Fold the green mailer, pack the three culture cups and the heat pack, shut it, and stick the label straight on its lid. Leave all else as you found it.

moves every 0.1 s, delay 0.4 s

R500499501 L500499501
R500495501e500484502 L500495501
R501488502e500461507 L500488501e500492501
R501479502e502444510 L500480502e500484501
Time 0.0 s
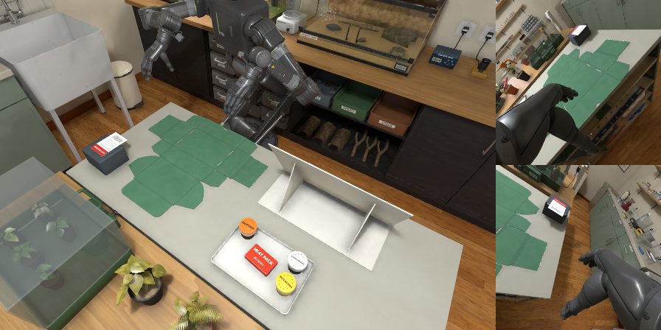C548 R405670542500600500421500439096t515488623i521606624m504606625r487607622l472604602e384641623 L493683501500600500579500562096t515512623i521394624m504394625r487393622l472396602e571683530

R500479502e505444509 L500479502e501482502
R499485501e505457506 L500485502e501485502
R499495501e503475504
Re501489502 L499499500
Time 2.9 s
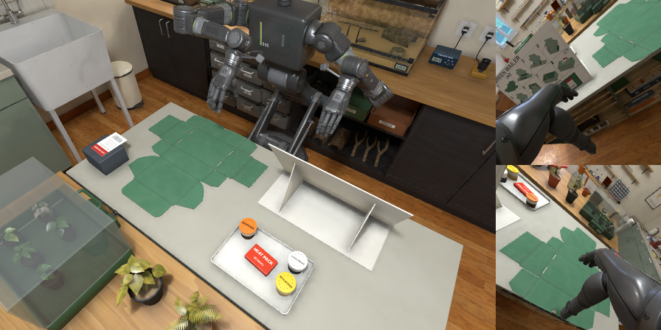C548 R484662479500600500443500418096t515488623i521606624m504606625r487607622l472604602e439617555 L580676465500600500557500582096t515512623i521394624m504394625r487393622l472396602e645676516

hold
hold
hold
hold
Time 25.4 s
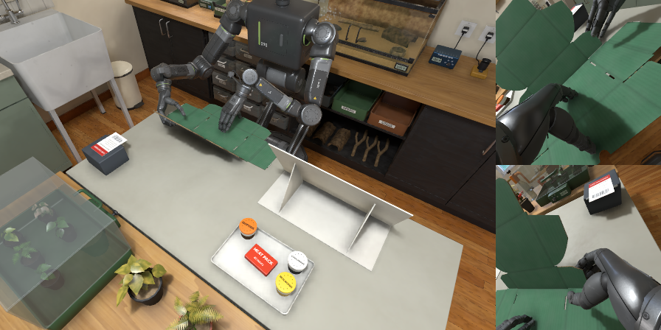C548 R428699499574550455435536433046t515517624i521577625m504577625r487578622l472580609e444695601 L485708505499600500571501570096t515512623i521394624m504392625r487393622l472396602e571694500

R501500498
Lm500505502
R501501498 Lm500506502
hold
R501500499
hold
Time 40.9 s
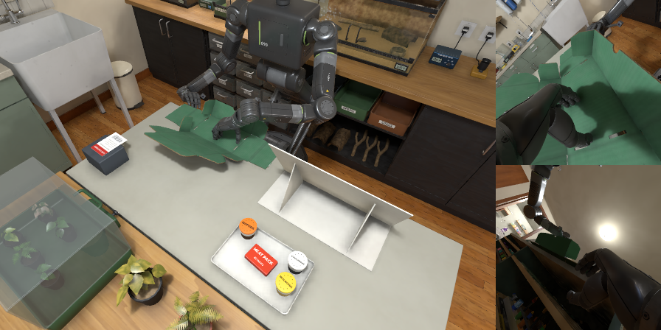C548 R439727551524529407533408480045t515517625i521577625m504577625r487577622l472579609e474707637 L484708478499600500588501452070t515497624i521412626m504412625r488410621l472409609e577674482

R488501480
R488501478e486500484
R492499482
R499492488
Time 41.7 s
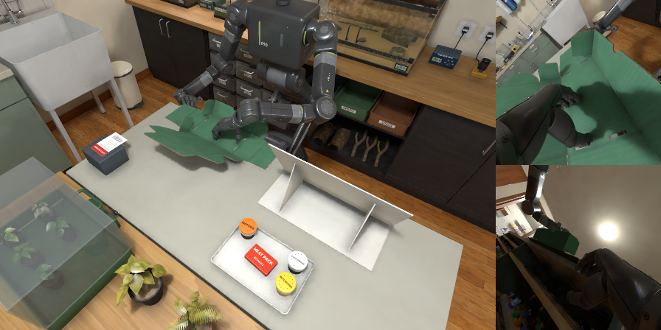C548 R434727544525529407533408480045t515517625i521577625m504577625r487577622l472579609e469707631 L484708478499600500588501452070t515497624i521412626m504412625r488410621l472409609e577675482

R502461495513489506500t501511498i500495499m500497499r500497500l500497500e472484519
R502459494516486509500t501519496i500490498m500495499
R505457492517484510500t501518496i500490498m500494499r500497500l500496500
R510458487517484511500t501517495i500490498m500493499
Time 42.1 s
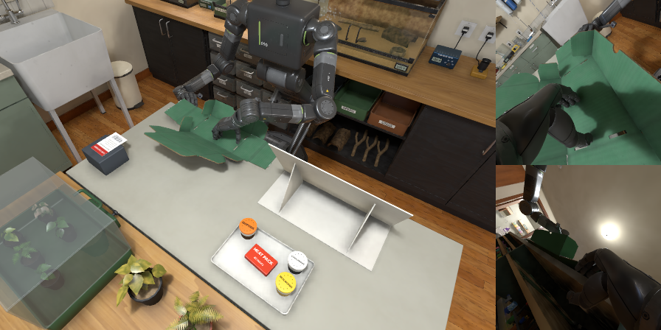C548 R437717541526532409535409478044t515518625i521576625m504576625r488576622l472579609e469706636 L484708478499600500588501452070t515497624i521412626m504412625r488410621l472409609e577675482

R515459483516485512500t501507498i500494499r500498500l500497500
R520463479517485511500t499485504i500505502m500500501
R523467477518486510500m500502502r500499500l500498500
R525474475518489507500t499486504i500506502
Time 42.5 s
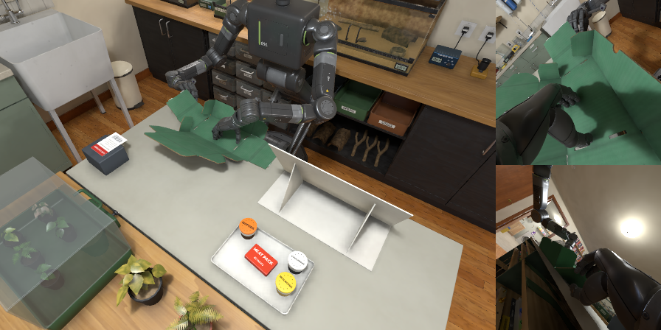C548 R439704540536551421548418469020t516534621i521567624m504572624r488573622l472576609e457700640 L484708478499600500588501452070t515497624i521413626m504412625r488410621l472409609e577675482

R529481475516493504500m500502501
R532487473516496500500
R531491475514498498500t500499500m499503501e490493469
R518495486l500501500
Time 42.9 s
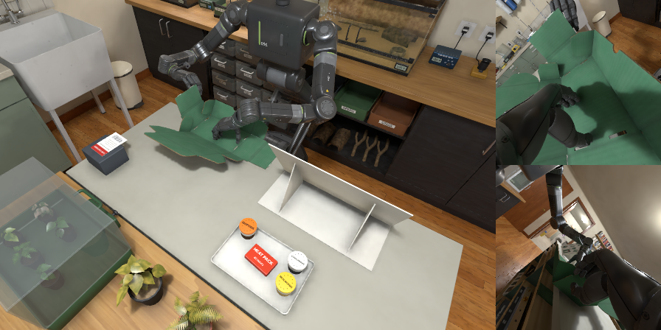C548 R446691534540572444566435463024t516529623i521568625m504568625r488570622l472573609e440689633 L484708478499600500588501452070t515497624i521413626m504412625r488410621l472409609e577675482

R502498502502500498500t500498500i500501500m499504501r500501500
R490501518496501498500
R488503528493501499500t500498500i500502500m500504500r500502500l500502500
R497504537492500501500
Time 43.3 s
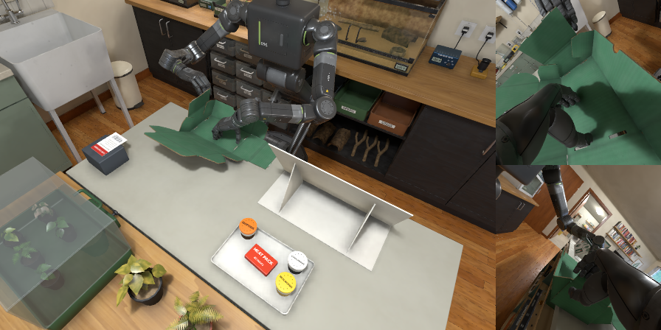C548 R458685525542583464571445455029t515525624i521569625m504569625r488570622l472572609e432685620 L484708478499600500588501452070t516497624i521412626m504412625r488410621l472409609e577674482

R506503539493500502500t500498500i500502500m501501499r500503500l500503500
R510498527498501502500t500498500i500502500
R509491510504502503500t500497500i500503500m500500499r500503500l500503500
R509478491512502505500m500501500
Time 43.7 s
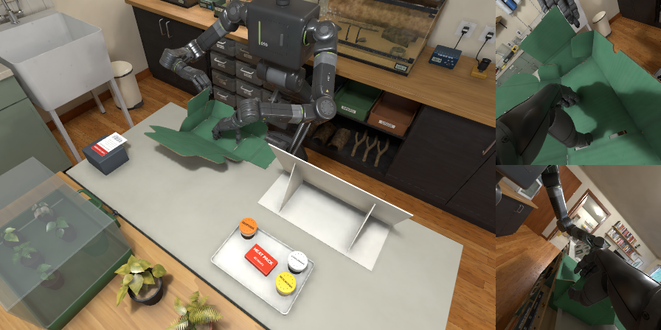C548 R456685531543581460569442457034t515523624i521571625m503573626r488571622l472573609e434684630 L484708478499600500588501452070t516497624i521412626m504412625r488410621l472409609e577674482

R511469478519502508500t500498500i500502500e469478458
R511472466520503510500t500498500i500502500m500502500r500502500l500501500e471481439
R510485458518503512500t500498500l500502500e481486431
R506499450514504511500
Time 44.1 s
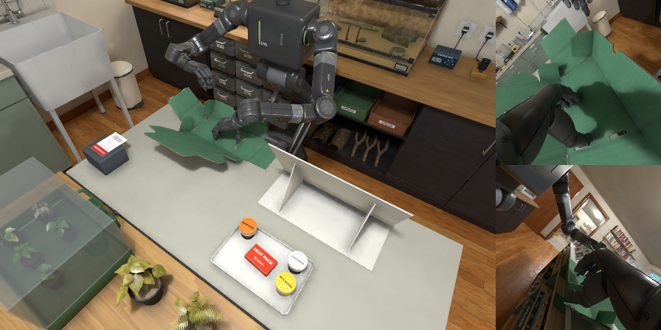C548 R460684541539582459571445456039t515520624i521574625m504574625r488574622l472576609e433681637 L484708478499600500588501452070t515497624i521412626m504412625r488410621l472409609e577674482

R502508444510505511500t500498500i500501500m500501500r500501500
R499515441508505510500t500499500m500501500
R497518442507504509500t500499500i500501500m500501500r500501500l500501500
R498522450506503509500m500501500
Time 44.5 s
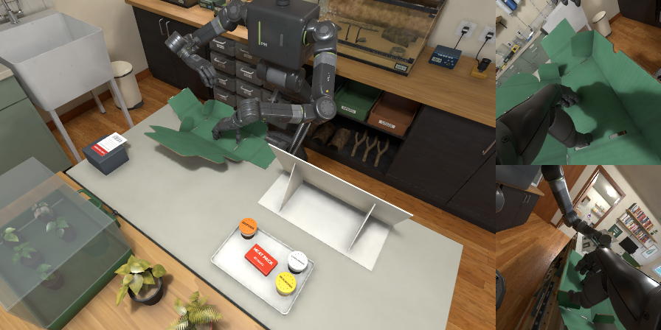C548 R463676529526595481575468443043t515518624i521576625m504576625r488576622l472578609e424675612 L484708478499600500588501452070t516497624i521412626m504412625r488410621l472409609e577674482

R499526461506503509500
R500530475505502508500
R501533485504501506500
R501534492503500505500
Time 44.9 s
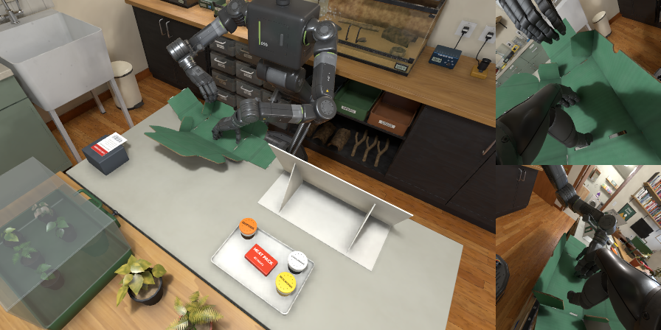C548 R462682507513599491575485435045t515517624i521577625m504577625r488577622l472579609e427672590 L484708478499600500588501452070t516497624i521412626m504412625r488410621l472409609e577674482

R501534495503500504500
R500531497
R501527499501500501500 L502513500t499498501i500499500
R500523500 L503505499
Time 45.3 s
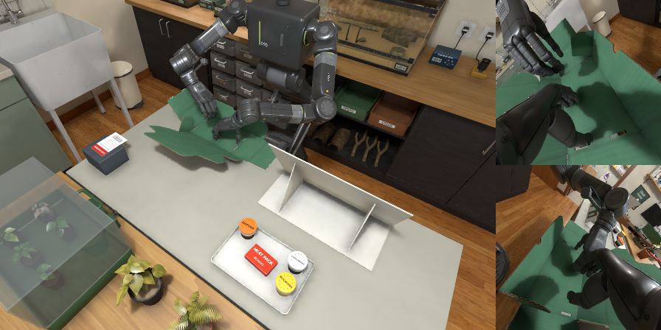C548 R462693498503600498574497433045t515517624i521577625m504577625r488577622l472580609e431673583 L484708478499600500588501452070t516497624i521412626m504412625r488410621l472409609e577674482

R500517500 L504495498500499498500t499496501i500501500m500502501r500502500l500502501
R499514499 L506482497500497500500t500492500i500503500m500502500r500503500
R500510500500500500500 L507468496501495503500t501482499i500509500m500506500r500506500l501505500
R500509501 L511458497503490509500t502469495i500516499m500509499
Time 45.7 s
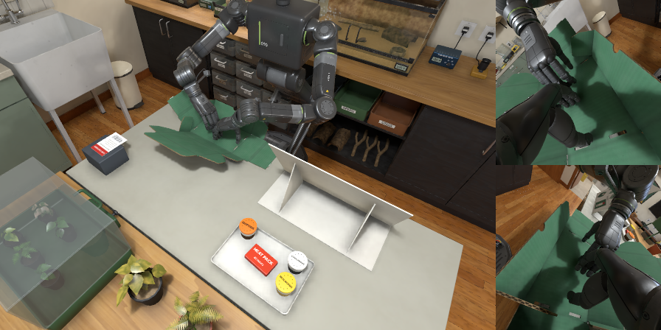C548 R462705497500600501574501433045t515517624i521577625m504577625r488577622l472580609e433677584 L484708478499600500588501452069t516496624i521412626m504411625r488410621l472409609e577674482

Ri499502500 L515455498506486514500t499501500i500501500m500501500r500501500l500500499
L519462498507485516500t499508501i500499500m500501500r500503500l500502500
Ri499503500 L524473497506487515500t499513502i500497500m500503500r500505500l500505500
Rm500501501 L536486497504491511500
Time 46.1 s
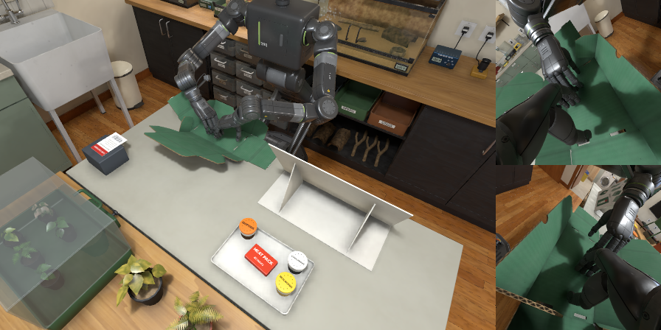C548 R462708497500600500575500433045t515516624i521576625m504577625r488577622l472580609e433678585 L486700477498600501590503456052t516483624i521418626m504415625r488414621l473414609e581672480

Ri499504501m500502501 L550494498502495506500t500499500i500502500m500502500r500501500l500502500
Ri500504501 L558498501501497503500i500501500r500503500l500502500
Rt500502500 L559500505501498503500t500493499i500503500m500501500r500506500l500505500
L553502513501498505500t500499500i500502500r500501500l500502500
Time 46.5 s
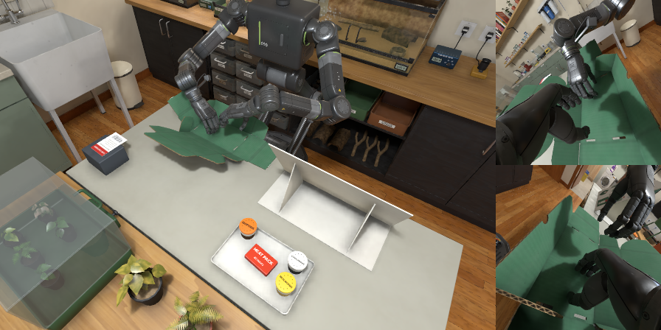C548 R462708497500600500575500433046t515515624i521575625m504577625r488577622l472580609e433678584 L492688476479598506594522473050t515484625i521420625m504418625r488418621l473416609e593674481

Ri500505501 L548503520500498507500t500496500i500505500m500505500r500505500l500506500e567476529
Rt500502501 L539505525499497509500t500497500i500505500m500505500r500505500l500505500e563463529
Rt500503501m500503501 L533506526499496511500t500496500i500505500m500505500r500505500l500505500e560447528
Ri500506501 L524509524499495512500t500496500i500505500m500505500r500505500l500504500e546444523
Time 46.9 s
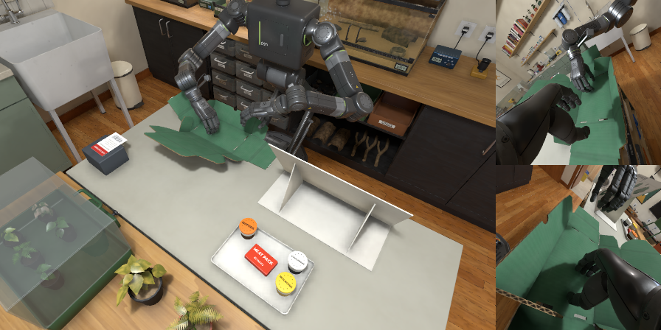C548 R462708497500600500575500433046t515515624i521576625m504577625r488577622l472580609e433678585 L515686476470595506593530479044t515481624i521423625m504421625r488423622l473422609e624670490

L516513519499494511500t500496500i500504500m500505500e530453516
Rt500502500 L509515515498493510500t500498500i500501500m500501500e518474514
L506517513498493509500t500489498i500506499m500502500e513496517
Ri500506501 L504528516498489510500t499500500i500501500m501500500e514527532
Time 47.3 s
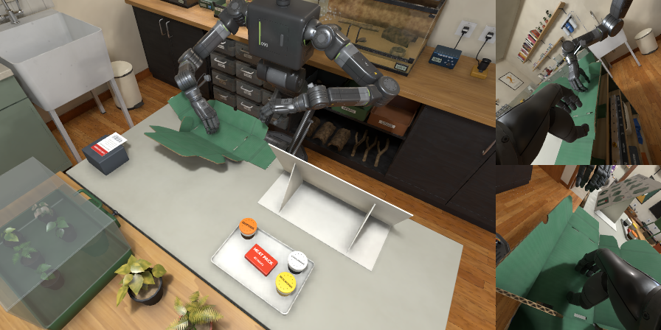C548 R462708497500600500575500433045t515516625i521576625m504577625r488577622l472580609e433678584 L530687486457590504589543483035t515478624i521428625m504427625r488428622l473427609e647652501

L502542520498484513500t500494498i500504499m500503499e511559554
Rt500501499 L499549520498482514500t500502500i500499500m500501500
Ri500507500 L495544516498485513500t500503501i500498501
L490533506498491509500m500500501
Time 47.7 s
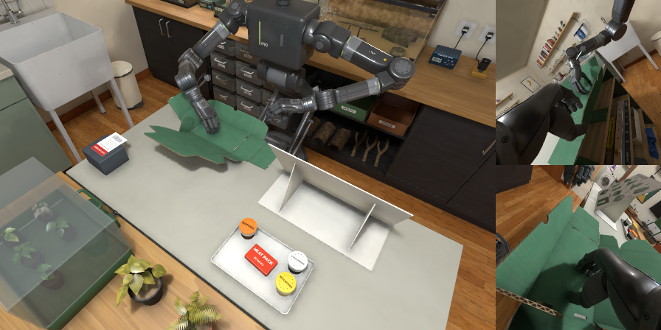C548 R462708497500600500575500433045t515517625i521576626m504578625r488577622l472580609e433678584 L533693492445584497583554489025t515471624i521433625m504430625r488431622l473429609e653649508

Ri501508500 L485519494499498506500i500499500
Rm501501501 L486508487
hold
Rm500500501 L497500497
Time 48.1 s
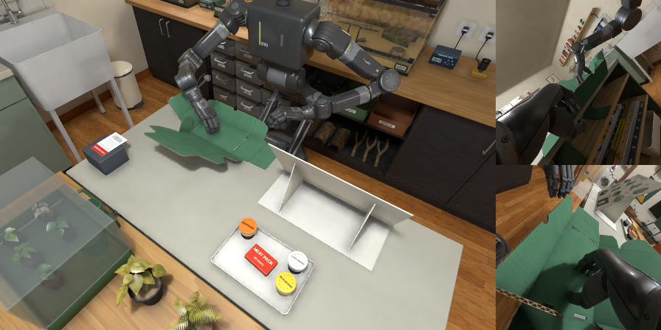C548 R462708497500600499575500433045t515517624i521576626m504578625r488577622l472580609e433678585 L533708498434574483574567503024t515472624i521433625m504431625r488431622l473429609e653673531

L499499500
hold
Ri500504501
Ri500503501
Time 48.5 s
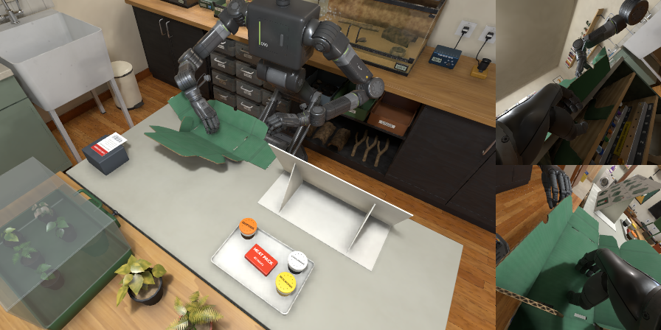C548 R462708497500600499574499433047t515516624i521579625m505578625r488577622l472580609e433678585 L529713495431570481570571504028t515475625i521432625m504431626r488431622l473429609e646684538

Rt500501501m500500501 L498501499
hold
Ri500502500 L498501499
hold
hold
